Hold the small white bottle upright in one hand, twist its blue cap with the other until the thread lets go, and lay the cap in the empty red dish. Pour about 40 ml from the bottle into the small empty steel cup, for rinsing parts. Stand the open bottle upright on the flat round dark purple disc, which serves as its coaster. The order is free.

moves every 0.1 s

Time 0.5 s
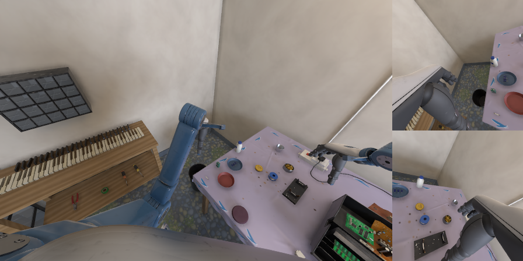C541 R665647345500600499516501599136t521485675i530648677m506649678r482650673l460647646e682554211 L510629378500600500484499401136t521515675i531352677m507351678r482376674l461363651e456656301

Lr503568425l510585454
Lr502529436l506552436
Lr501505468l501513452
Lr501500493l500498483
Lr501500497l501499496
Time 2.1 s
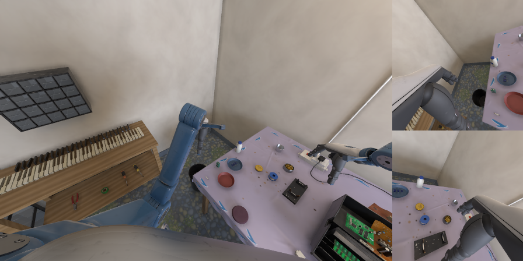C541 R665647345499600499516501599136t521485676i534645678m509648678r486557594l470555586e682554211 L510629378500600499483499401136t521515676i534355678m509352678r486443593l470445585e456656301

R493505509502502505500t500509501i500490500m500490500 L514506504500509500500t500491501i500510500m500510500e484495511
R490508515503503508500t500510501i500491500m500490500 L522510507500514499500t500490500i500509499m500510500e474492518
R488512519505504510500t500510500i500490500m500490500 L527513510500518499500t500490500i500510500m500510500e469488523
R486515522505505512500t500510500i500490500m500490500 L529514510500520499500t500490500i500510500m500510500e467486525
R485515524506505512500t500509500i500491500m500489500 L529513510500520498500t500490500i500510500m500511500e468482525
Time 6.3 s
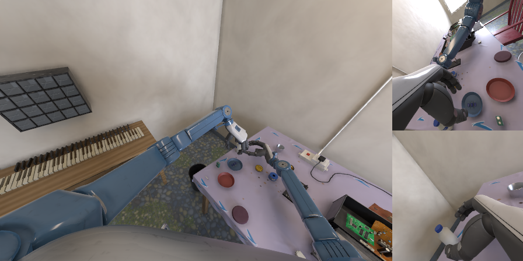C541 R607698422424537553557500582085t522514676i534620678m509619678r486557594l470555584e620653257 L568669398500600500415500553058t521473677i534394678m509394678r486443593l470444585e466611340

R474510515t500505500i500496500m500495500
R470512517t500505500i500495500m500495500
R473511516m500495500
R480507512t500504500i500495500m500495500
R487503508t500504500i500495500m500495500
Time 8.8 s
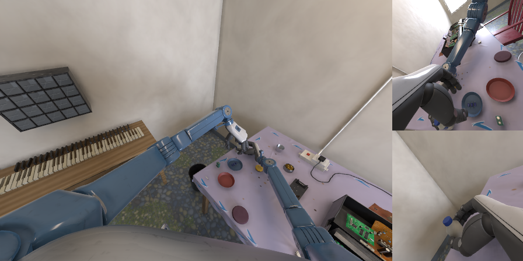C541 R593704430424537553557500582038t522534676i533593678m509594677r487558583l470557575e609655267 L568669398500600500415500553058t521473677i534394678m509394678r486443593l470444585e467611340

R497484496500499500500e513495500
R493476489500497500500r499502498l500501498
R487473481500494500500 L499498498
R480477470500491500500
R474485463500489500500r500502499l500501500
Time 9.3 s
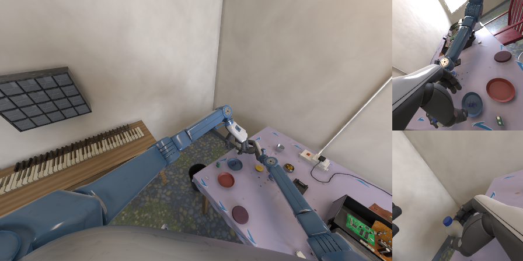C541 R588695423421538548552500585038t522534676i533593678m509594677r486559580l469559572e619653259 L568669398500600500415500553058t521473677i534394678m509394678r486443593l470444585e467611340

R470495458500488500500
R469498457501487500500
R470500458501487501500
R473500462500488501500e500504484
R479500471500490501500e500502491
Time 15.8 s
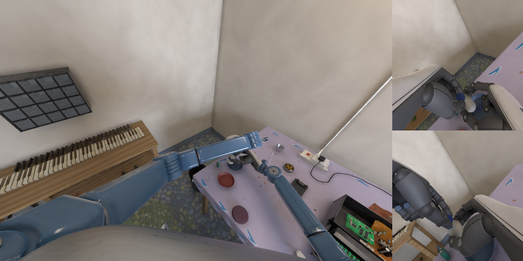C541 R570695397411537526528501596038t523535676i534594678m509595678r486561580l469560572e623656244 L569678398502600500543500410015t524451676i534411678m508418676r486439580l469441572e472622332

hold
Lt503464485
hold
Lt503469488i497517494m500511495
Lt501487496i499507498m500505498
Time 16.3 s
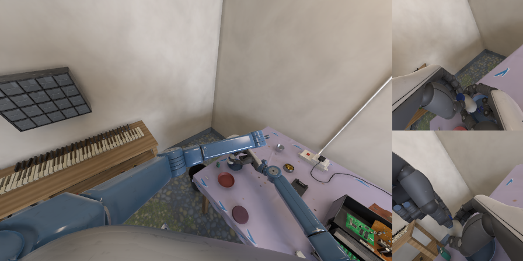C541 R570694397411537526529501596038t523535676i534594678m509594677r486561580l469560572e624656244 L569677398500600500550500413015t523451676i534411678m508418677r486439580l469441572e475619333

L499497500t501500500i500499500m500501500e503493504
L499497501t501500500m500499500e503489506
Rt502541486i497477493m499480492 L500497502t500500499i500499500e503488506
L500498502t500499499i500499500m500499499e504489505
L500498503t501500499i500498500m500498499e503490505
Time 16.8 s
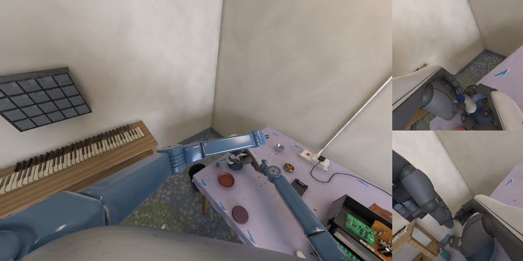C541 R570694397411537526529501596038t523535676i534594678m509595677r486561580l469560572e623656244 L569677398500600500550500413020t523455677i534410678m508416677r486439580l469441572e475615336

L500498502500510499500t501505500i500494500m500492500r500501502l500501502e491492508
L500498501500522499500t500509500i500491500m500487501r500504505l501503504
L498499499499536500500t499511500i499491500m501486501r500503509l502504506
L497500498499546499500t498507500i499496500m501493501r500500506l501502507
L497499498500551499500t499502500m500499501r500500504e443493515
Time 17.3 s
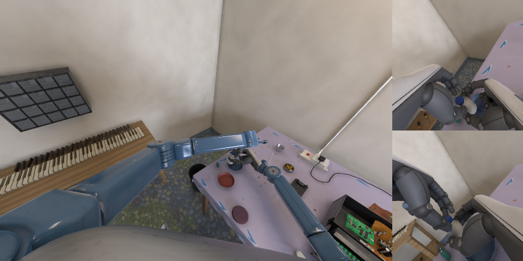C541 R570695397411537526529500596038t522535676i534594678m509595677r486561580l469560572e623656243 L570677399499600500507500400045t522466677i534399678m509400677r486442588l469445579e461613341

Rt502541486i497478493 L497498498500552498500t499499500i500502500r500500503l500499504
L498498498499549498500i500502500m500501500r500500503l501500503
L498498499499544497500i500502500r500500503e466486509
L498498499499540497500r500500503l501500502
L498498499499535497500r500501502
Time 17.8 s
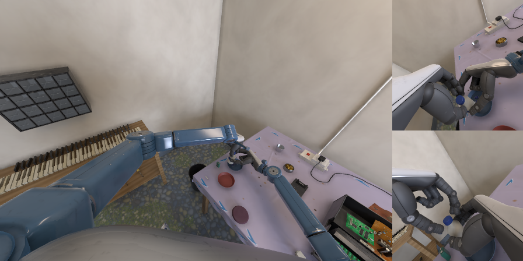C541 R570694397411537526529500596038t521535676i533594678m509595678r486561580l469560572e624656243 L570677399498600500432499427043t521466677i533402678m509402678r486442592l470445584e441605347

L498498499499531498500
L498498500500529498500
L498497501500529498500
L498498500499528498500
L499498500499528498500
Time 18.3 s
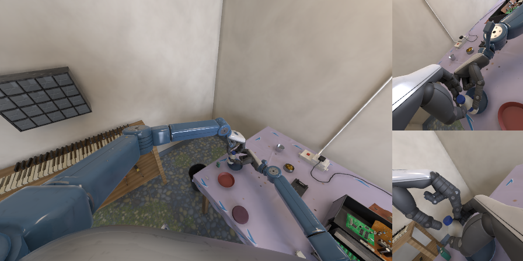C541 R570694397411537526529500596038t521535676i533594678m509595678r486561580l469560572e624656243 L570677399499600501404499472043t521466677i533402678m509402678r486443593l470444585e440601349

L499499499499528499500
L499499499500529500500
L498500499500530500500
L499499499499531500500
L499499499499531500500
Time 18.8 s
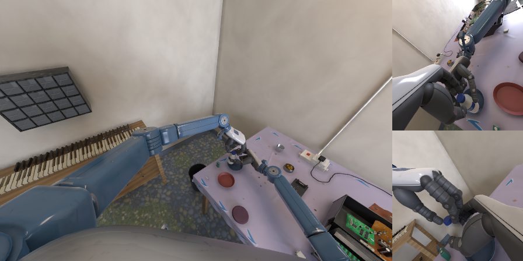C541 R570694397411537526529500596038t521535676i533594678m509595678r486561580l469560572e624656243 L570677399500600500403500524042t521466677i533402678m509402678r486443593l470444585e452602348

L499499498500531500500
L499499498500522500500
L499498498499510501500
hold
L498499498500500501500
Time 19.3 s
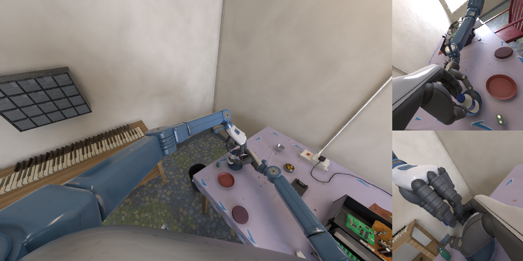C541 R570694397411537526529500596038t521535676i533594678m509595678r486561580l469560572e623656243 L570677399500600500415501553042t521466677i533402678m509402678r486443593l470444585e465600346

Lm500501500
L499499497t500496500i500504500m500504500
L498499497t500495500m500505500e506496500
L498499497t500495500i500504500m500505500
Lt500496500i500504500m500505500
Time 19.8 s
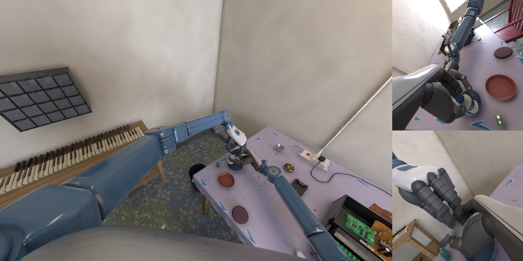C541 R570694397411537526529500596038t521535676i533594678m509595678r486561580l469560572e623656243 L570677398500600500415500553033t521461677i533406678m509407678r486443593l470444585e464599347

L498498498t500496500i500504500m500505500
Lt500496500i500505500m500505500
Lt500496500i500505500m500505500
Lt500496500i500505500m500505500
Lt500496500i500505500m500501500
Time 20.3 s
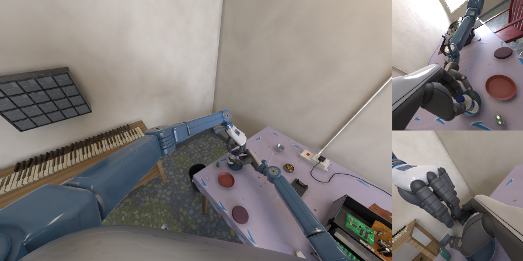C541 R570694397411537526529500596038t521535676i533594678m509595677r486561580l469560572e623656243 L570677398500600500415500553022t522456677i534412678m509413678r486443593l470444585e464599347

Lt500496499i500502500m500502499l500500499
L499498499500492500500t501488496i499505498m500506497r500500496l500500497
L499498499500480500500t501484495i499507497m499508496l501500496
L498498499500471500500t501487496i499506498m499507497r500500496l501499496
L498498498500468499500t502486496i498507498m500507497r500500496l501499496
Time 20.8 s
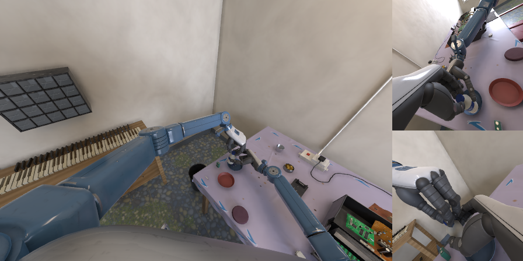C541 R570694397411537526528500596038t521535676i533594678m509595678r486561580l469560572e623656243 L569677398499600500405499532018t521454676i534414678m508415677r486443589l470444581e455601348

L498497498501468498500t502484495i498508497m500508497r500500496e465501504
L499498498501469498500t502483495i498509497m500509497r500499496l501499497
L500497498501470499500r500499496l500499497e479505499
L500498497500471499500r500499496l500499497e486517493
L500497497500472499500r499499496l500499497
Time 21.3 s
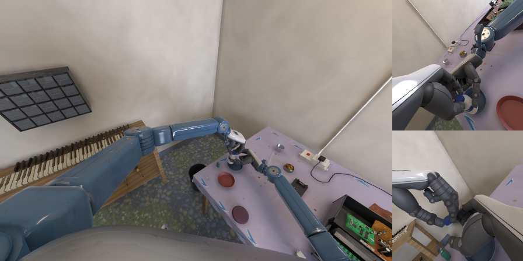C541 R570694397411537526528500596038t521535676i533593678m509595678r486561580l469560572e624656243 L570677398499600500403499478018t521453676i533414678m509415678r486442583l470442575e441603348

L499497498500471499500
L500497498501470500500t503483495r499498498l500499498
L500498498501470500500
L501498498501468500500
L501498498500465500500r500498499
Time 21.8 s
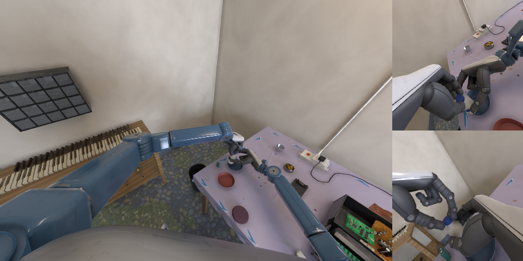C541 R570694397411537526528500596038t521535676i533594678m509595678r486561580l469560572e624656243 L569677399500600499424500435018t521454676i533414678m509415678r485440580l469441573e439609345

L501498498500462501500
L501498498501457502500
L501497499501452502500e549512489
L501498499501449502500
L500497499500450502500e562500488
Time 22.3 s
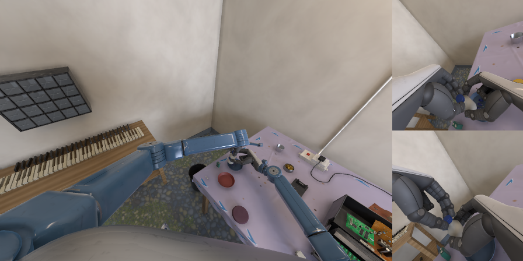C541 R570694397411537526529500596038t522535676i533594678m509595678r486561580l469560572e624656244 L569677399502600499498500400018t521454676i533414678m509416678r486439579l469441572e456617340

L500498498500455502500e558485495
L500497499500463503500e550470503
L499496500500476503500e536471506
L499493500500489502500e520479505
L498493500e509488503
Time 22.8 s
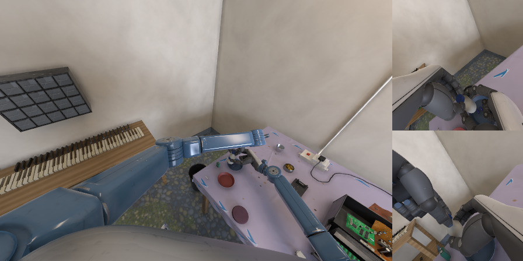C541 R570694397411537526529501596038t521535676i533594678m509595678r486561580l469560572e623656244 L569676398501600500550500413018t522454676i533414678m509416678r486439579l469441572e473608340

Le506493501
hold
hold
L499494497e502495502
Rt501541486i497477492 L497489494500501500500e497490506
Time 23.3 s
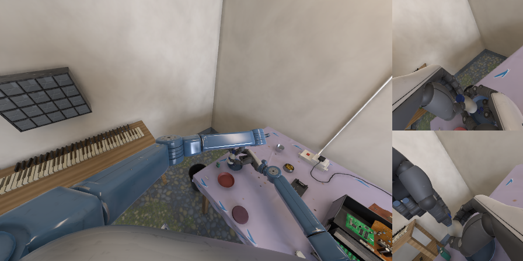C541 R570695397411537526529501596038t521535676i533594678m509595678r486561580l469560572e623656243 L569675398500600500550500413018t522454676i533414678m509416678r486439579l469441572e474607341

L492490485500503500500e489485511
L487496476500505500500e481484513
L482509465499507500500e475497508
L479520459499509500500e472508503
L478528454498509500500
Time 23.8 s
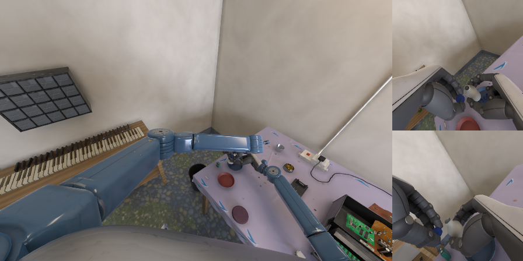C541 R570694397411537526528500596038t519535676i533593678m509595678r486561580l469560572e623656243 L563676386500600501542501409018t522454676i533414678m509416678r486439579l469441572e462603346

L479530454498509500500
Rt505541486i498479493 L480531456499509501500
L482534460499509501500e480518493
L488536470499507500500e487521490
L494537481499505500500e493523488
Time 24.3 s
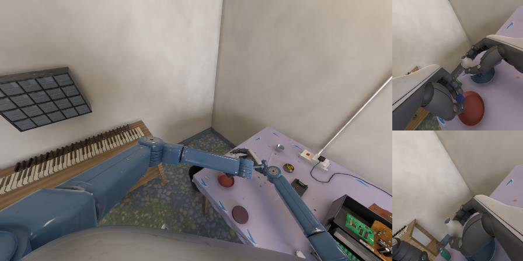C541 R570694397411537526529500596038t519535676i534593678m509595678r486561580l469560572e623656244 L555693366500600501528501404018t522454676i533414678m509416678r486439579l469441572e451613343

L499531491499503500500
L501521499
L501509501
hold
Rt506542486
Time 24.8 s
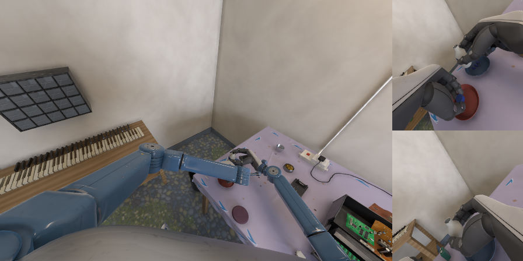C541 R570694397411537526529500596038t519535676i534593678m509595678r486561580l469560572e623656244 L555703364500600500525500403018t522454676i533414678m509416678r486439579l469441572e451619339

hold
L499499500
L499501500
L499503499
L499504498
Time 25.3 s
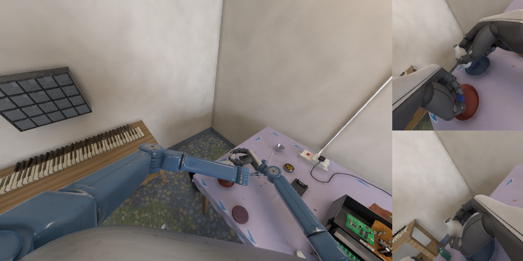C541 R570694397411537526529500596038t521534676i534593678m509595678r486561580l469560572e623656244 L555704365500600500525500403018t522454676i533414678m509416678r486439579l469441572e451619339

L499504499
L499504499
L499504499
L499505499
L499504500
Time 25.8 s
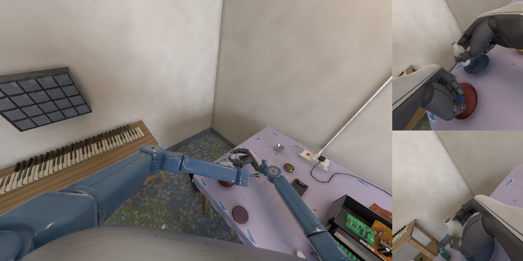C541 R570694397411537526529500596038t521534676i534593678m509595678r486561580l469560572e623656244 L555706365500600500525500403018t522454676i533414678m509416678r486439579l469441572e451621338

L499504499
L499504499
L499504499
L499504500
L499504499
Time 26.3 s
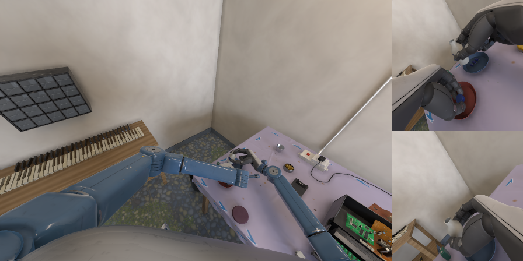C541 R570694397411537526529500596038t521534676i534593678m509595678r486561580l469560572e624656244 L555709365500600500525500403018t522454676i533414678m509416678r486439579l469441572e451622337

L499499499
hold
hold
hold
hold
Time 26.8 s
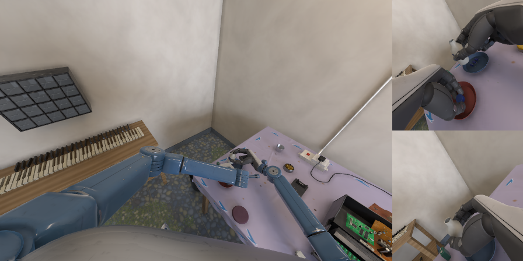C541 R570694397411537526529500596038t521534676i534593678m509595678r486561580l469560572e623656244 L555709365500600500525500403018t522454676i533414678m509416678r486439579l469441572e451622337

hold
R500498499t506542486i496478493 Lt501483495m500506497
R506497502500501500500 L499499499t500492498i499504499m500503499
R515496506500503499500 Lt500501500i500499500m500501500
R530495512499506498500 Lm500499500
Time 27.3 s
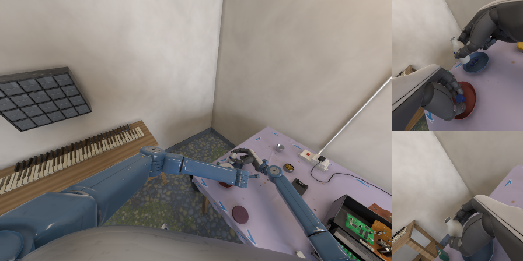C541 R573694399412537528530500595038t522534676i533593678m509594677r486561580l469560572e624655244 L555709365500600500525500403019t522455676i533413678m509415678r486439579l469441572e451622337

R542494516499508497500 L499498499i500499500
R550492518499509496500 L499493499t500500499i500499500m500499500
R552492518499508496500 L499486500t500501500i500498500m500499500
R554492517499508495500 L500474501t500505500i500495500m500494500r500501501l500501501
R554491516498509494500e519482513 L500463502t500509500i500491500m500487499r500502506l501503504e499484510
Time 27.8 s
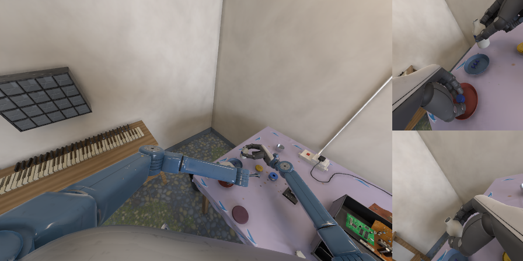C541 R595692407417542538542500591038t522534676i533593678m509594677r486561580l469560572e631650248 L555706365500600500525500403023t522457676i534411678m509413678r486439579l469441572e450621338

R554492514498509493500e521480513 L502454503t500508500i500492500m500489500r500502505l501503508e501479513
R555491514498508492500 L503452504m500494500r500502509l500501506e503478513
R555493512497507491500 L505454506r500500505l500500503
R555493511497507491500 L505458506r500499505l501500502
R556492509497506490500 L505469505r500500503l501500502
